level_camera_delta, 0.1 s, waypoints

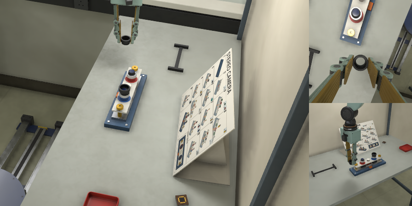R -51 874 1366, 0 100 2, -100 0 1, 41. Base. Camera 1851, 5 67 74, 100 -8 0

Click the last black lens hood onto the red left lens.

R505500472498501500490 B500500500
